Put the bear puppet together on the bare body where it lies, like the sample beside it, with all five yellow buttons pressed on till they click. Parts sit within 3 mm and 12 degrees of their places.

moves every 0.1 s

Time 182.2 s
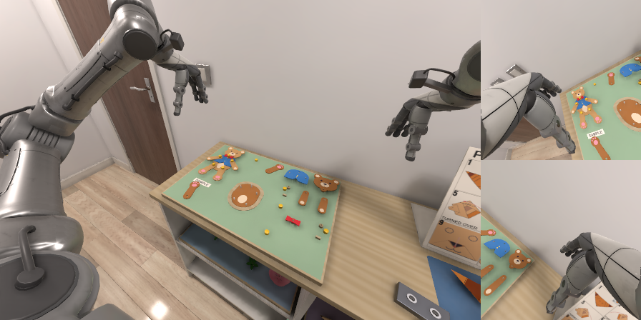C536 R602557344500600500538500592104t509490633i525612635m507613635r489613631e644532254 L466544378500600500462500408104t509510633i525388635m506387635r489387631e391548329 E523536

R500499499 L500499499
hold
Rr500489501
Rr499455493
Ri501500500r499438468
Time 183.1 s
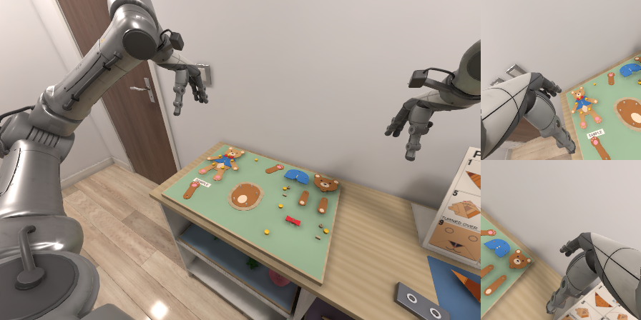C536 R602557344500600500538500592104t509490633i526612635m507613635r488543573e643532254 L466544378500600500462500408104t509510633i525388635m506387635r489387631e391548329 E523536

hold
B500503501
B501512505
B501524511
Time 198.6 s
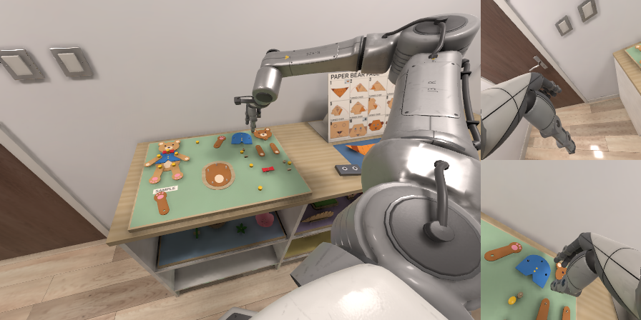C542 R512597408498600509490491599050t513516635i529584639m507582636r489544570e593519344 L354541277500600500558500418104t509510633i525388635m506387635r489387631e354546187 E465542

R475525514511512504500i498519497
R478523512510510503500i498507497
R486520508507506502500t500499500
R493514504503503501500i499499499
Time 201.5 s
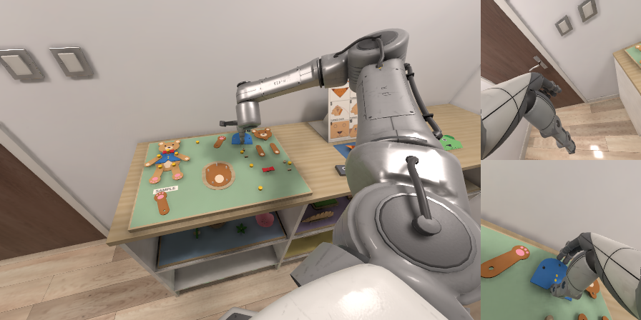C542 R504614413496598521504479598052t513517634i526585636m507585635r489543570e577526354 L354541277500600500558500418104t509510633i525388635m506387635r489387631e355546187 E465542

Rt500507500i500496500r500500497
Rt500507499m500495499r500500497
Rt500507499i499495499r500500497
R501500500t500507499r500500497
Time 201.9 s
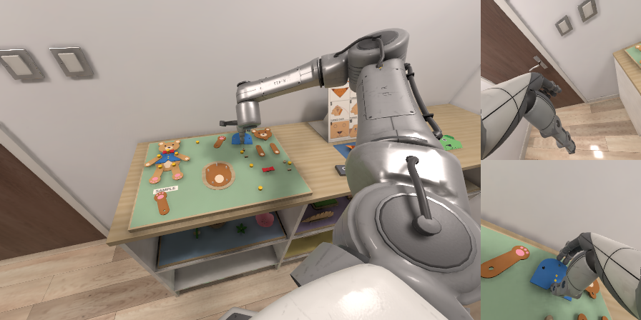C542 R504614414496598521504479598049t513519634i526584635m507584635r489543566e577526354 L354541277500600500558500418104t509510633i525388635m506387635r489387631e355546187 E465542

R501499500
R501497499t500506500m500496500r500501497
R501493499
R500490497t500505499i500498500m500497500r500501498
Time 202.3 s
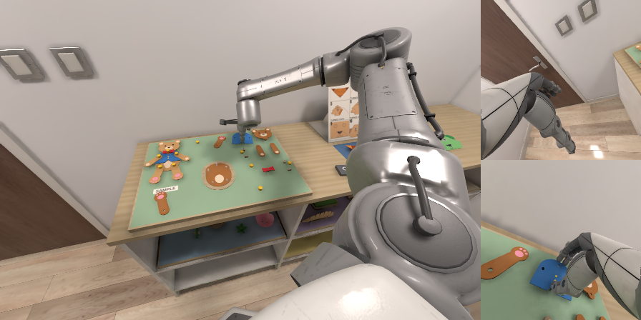C542 R504612413496598521504479598044t514522634i525581635m507582635r489544563e578525354 L354542277500600500558500418104t509510633i525388635m506387635r489387631e355546187 E465542

R498486494t500504499r500502499
R494483487500499500500t500504499
R489481478499497500500t500504499
R483485466497495499500t500504499e494489499
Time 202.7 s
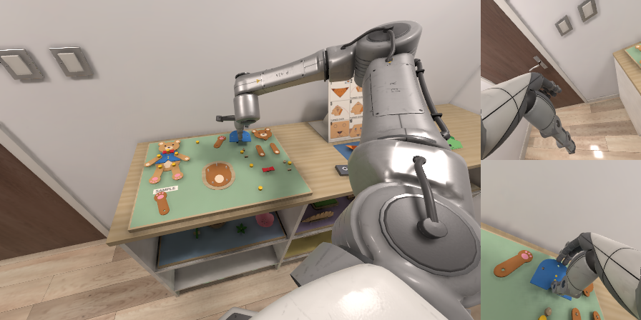C542 R501606407496598520501480598043t514522633i525580635m507583635r489546562e579522353 L354541277500600500558500418104t509510633i525388635m506387635r489387631e355546187 E465542

R477490456495494498500t500504500
R473495448492493497500t500504500
R471498445491493497500t500504500
R472500446491493498500t500504499
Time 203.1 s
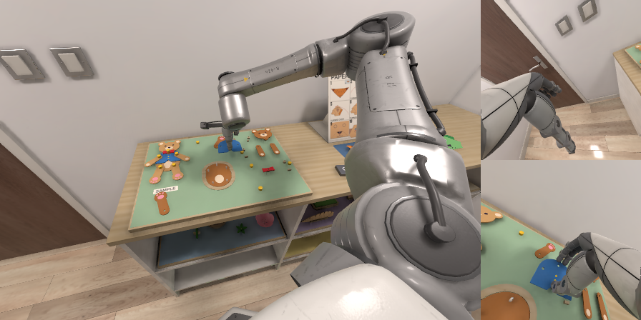C542 R490604385498600510491490599043t514522634i525580635m507583635r489546562e574519354 L354542277500600500558500418104t509510633i525388635m506387635r489387631e355546187 E465542

R474501450491493498500t500503499e475494505
R479504458493494498500t500503499
R483508467495496499500t500504500
R489510477497497500500t500504500
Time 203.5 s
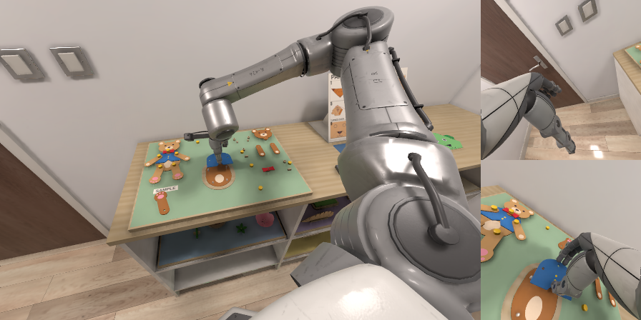C542 R481606369500600501484499599043t514522634i525580635m507583635r489546562e564517356 L354541277500600500558500418104t509510633i525388635m506387635r489387631e355546187 E465542

R494510486t500504500
R498506494t500503499
R500502498499500500500t500503499
Rt500503499
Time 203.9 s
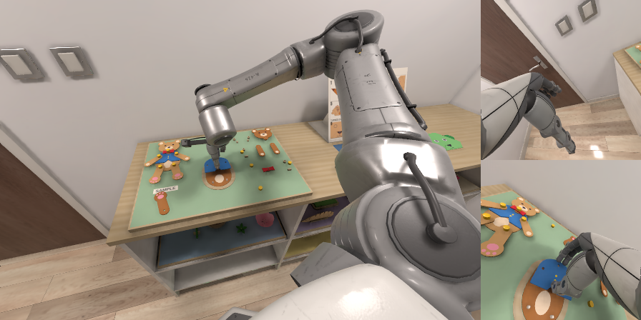C542 R480609366500600500483500599043t514522634i525580635m507583635r489546562e561518357 L354541277500600500558500418104t509510633i525388635m506387635r489387631e355546187 E465542

Rt500504500
Rt500504500
Rt500504500
Rt500504499
Rt500503499
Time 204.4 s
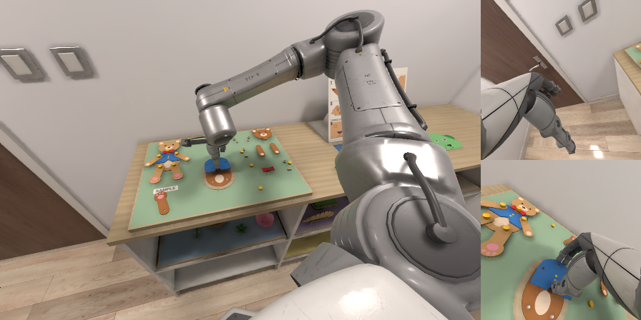C542 R480609366500600500483500599043t514522634i525580635m507583635r489546562e561518357 L354541277500600500558500418104t509510633i525388635m506387635r489387631e355546187 E465542

R501500500t500503499
Rt500504499
Rt500504500
R501499499t500504500
Rt500504500
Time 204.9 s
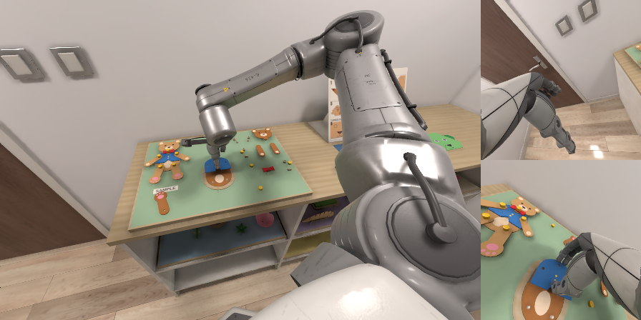C542 R480609366500600500483500599043t514522634i525580635m507583635r489546562e561519357 L354541277500600500558500418104t509510633i525388635m506387635r489387631e355546187 E465542

Rt500504499
Rt500503499
Rt500503499
Rt500504500
Rt500504500
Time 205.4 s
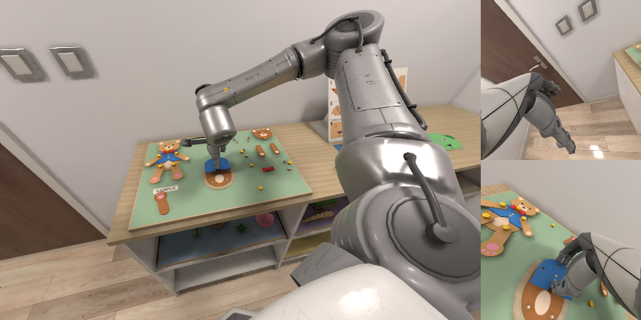C542 R480609366500600500483500599043t514522634i525580635m507583635r489546562e561519357 L354541277500600500558500418104t509510633i525388635m506387635r489387631e355546187 E465542

Rt500504500
R501501499501501500500t500503499
R502503498501503500500t500503499
R502505498501503500500t500503499
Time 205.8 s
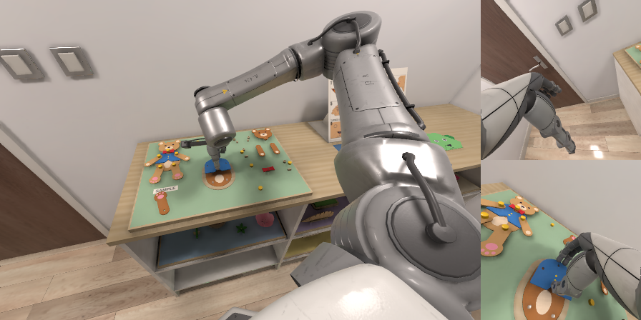C542 R481610366500600501485499599043t514522634i525580635m507583635r489546562e560519357 L354541277500600500558500418104t509510633i525388635m506387635r489387631e355546187 E465542

R502506499501502499500t500504500
R501507499t500504500
R501507499t500504500
R501506500t500504499
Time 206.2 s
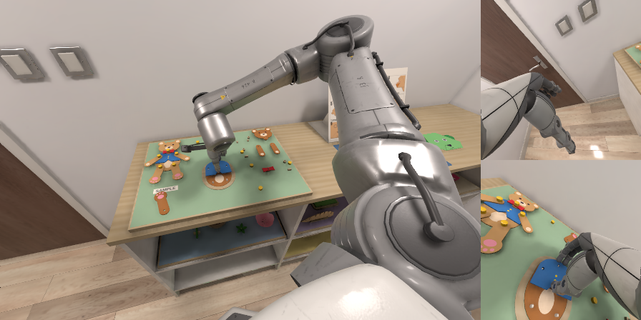C542 R481613366501600502487499599043t514522634i525580635m507583635r489546562e559521358 L354541277500600500558500418104t509510633i525388635m506387635r489387631e355546187 E465542

R501506500t500503499
R501505500t500503499
Rt500504499
Rt500504500
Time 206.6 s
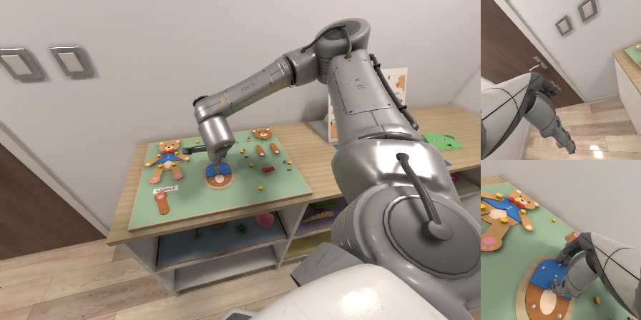C542 R481615366501600502487499599043t514522633i525580635m507583635r489546562e558522358 L354541277500600500558500418104t509510633i525388635m506387635r489387631e355546187 E465542

Rt500504500
Rt500504500
Rt500504499
Rt500503499
Rt500503499m500497499r500499501
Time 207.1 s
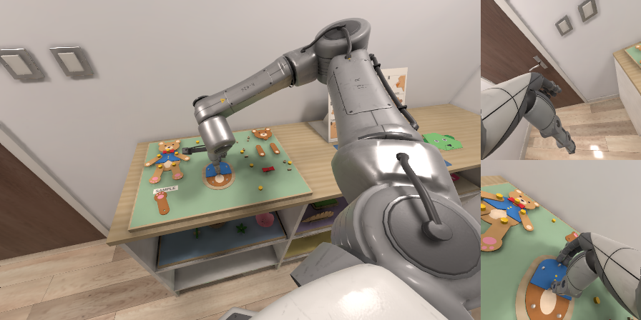C542 R481615366501600502487499599043t514522634i525580635m507583635r489546562e558522358 L354541277500600500558500418104t509510633i525388635m506387635r489387631e355546187 E465542

Rt499499500i500503500m500500499r500498504
Rt499495501i500506501m500503500r500497507
Rt499494500m500504500r500498507
Rt499495500r500500505
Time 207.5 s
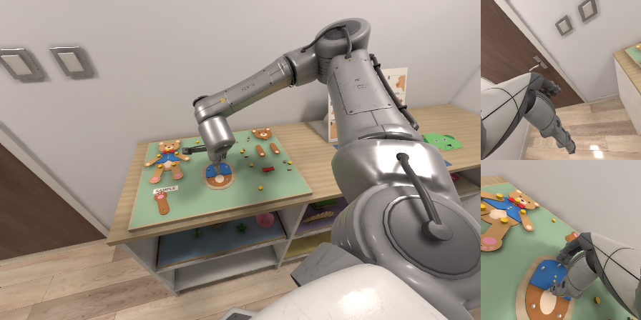C542 R481615366501600502487499599053t513517634i525586636m507586635r489543570e558522358 L354541277500600500558500418104t509510633i525388635m506387635r489387631e355546187 E465542

hold
hold
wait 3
R501493499
R501485500500501501500t500499500i500502499m500501500
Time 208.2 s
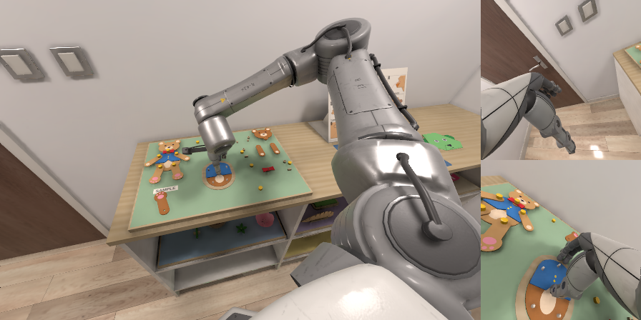C542 R481614366501600502487499599055t513515634i525586636m507587635r489544571e558521358 L354541277500600500558500418104t509510633i525388635m506387635r489387631e355546187 E465542

R506479505500505501500t499495500i500505499m500504500
R512478512500510500500t499492500i500508500m500508500
R522481524500519500500t498490500i500510500m500510500
R530487534500527500500t498490500i500510500m500511500e511497497
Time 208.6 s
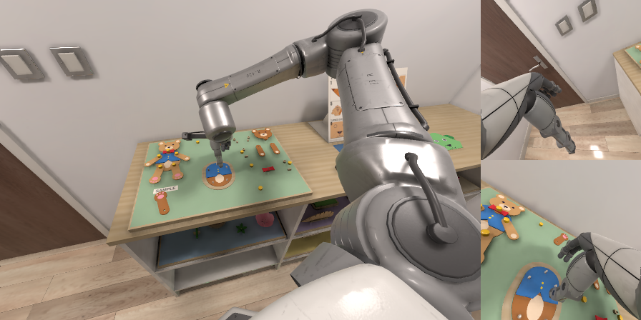C542 R485606372500600502502498600071t512508634i525594635m507595635r489544571e563518356 L354541277500600500558500418104t509510633i525388635m506387635r489387631e355546187 E465542

R537493542500533500500t498490500i500510500m500510500e509500498
R541497546500536500500t499491500i500509500m500509500e507504500
R542499548500538500500e506506501
R543500548500539500500
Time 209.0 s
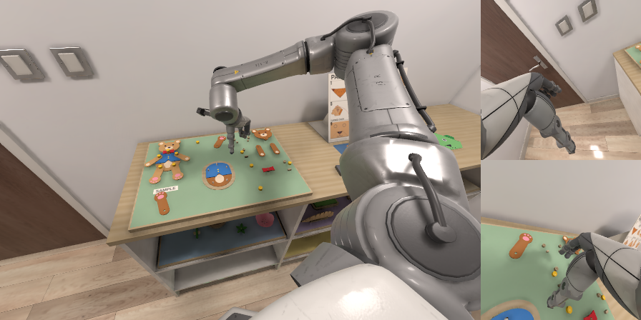C542 R501604390500600501550500587094t510496634i525607635m507606635r489544571e568519355 L354541277500600500558500418104t509510633i525388635m506387635r489387631e355546187 E465542

R543501547500539500500
R542500547500538500500
R540500545500536500500
R537500542501534500500
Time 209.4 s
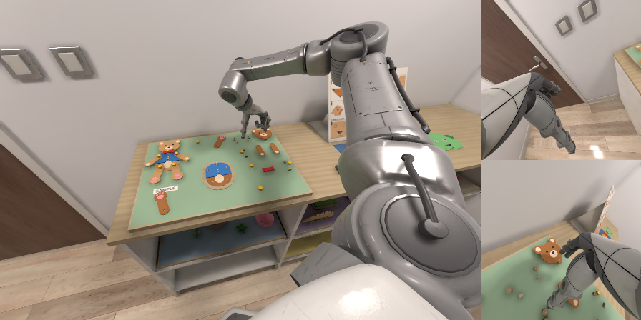C542 R518604410499600499588501547095t510495634i525607635m507607635r489544571e567524357 L354541277500600500558500418104t509510633i525388635m506387635r489387631e355546187 E465542

R531504534501527500500
R524507527501519499500
R517509518501511499500
R510509510501505500500
